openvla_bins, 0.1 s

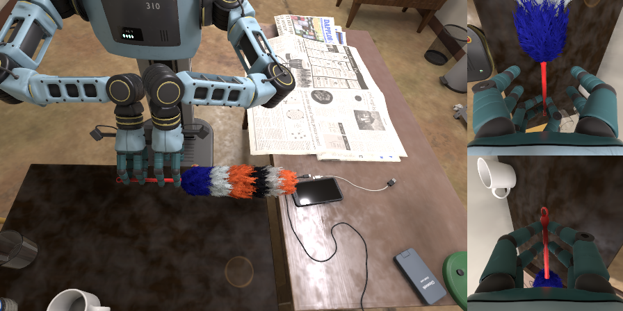R -251 56 654, -6 93 36, -10 -37 92, 4, tips 19 -10 131, 19 10 131, -19 11 131, -19 -9 131. L -155 32 639, -8 76 64, 6 65 -76, 75, tips 19 46 131, 19 -45 131, -19 -45 131, -19 44 131. Camera 755, 9 -54 -84

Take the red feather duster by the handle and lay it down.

112 134 132 134 131 129 0 128 128 128 128 128 128 128 128 128 128 128 128 137 118 122 125 127 128 183 128 128 128 128 128 128 128 128 128 128 128 128
